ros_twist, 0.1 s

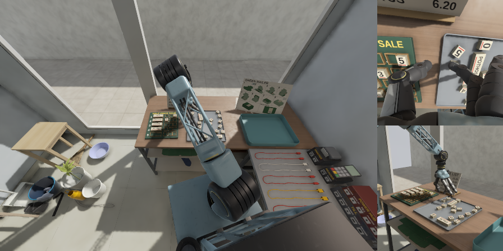R 823 -43 77, -1 -3 -100, -26 -97 3, 39, tips 0 -32 175, 30 122 160, 0 30 178, -30 123 158. Camera 13 181 907, 60 -18 -78, -29 -96 0

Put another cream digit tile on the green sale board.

twist: {linear: {x: 0.017, y: -0.266, z: 0.002}, angular: {x: 0.00, y: 0.00, z: 0.00}}
gripper: {position: 0.039}
thumb: {thumb_x: 0.000, thumb_y: 0.000, thumb_z: 0.000}
index: {index_x: 0.000, index_y: 0.000, index_z: 0.000}
middle: {middle_x: 0.000, middle_y: 0.000, middle_z: 0.000}
ring: {ring_x: 0.000, ring_y: 0.000, ring_z: 0.000}
